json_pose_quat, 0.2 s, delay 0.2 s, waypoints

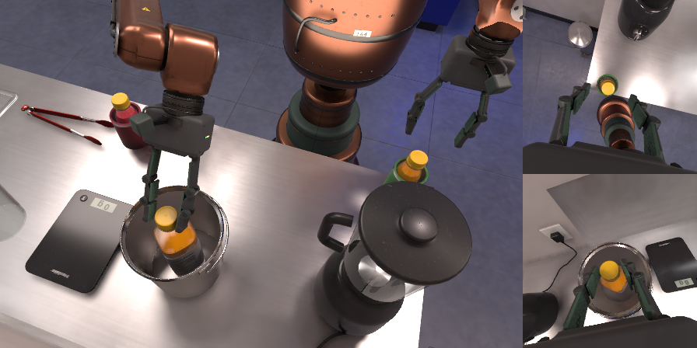R 845 -170 240, 65 1 -76, 0 -100 -1, 49. L 505 255 247, 18 0 -98, 0 -100 0, 85. Camera 1051 61 807, -50 -15 -85, -32 95 2
{"right": {"position": [0.845, -0.170, 0.240], "rotation": [0.003, -0.939, -0.001, -0.344], "gripper": 0.049}, "left": {"position": [0.505, 0.255, 0.247], "rotation": [0.000, -0.996, 0.002, -0.088], "gripper": 0.085}}

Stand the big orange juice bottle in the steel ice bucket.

{"right": {"position": [0.845, -0.170, 0.242], "rotation": [0.000, -0.939, 0.004, -0.343], "gripper": 0.053}, "left": {"rotation": [0.000, -0.996, 0.002, -0.089]}}
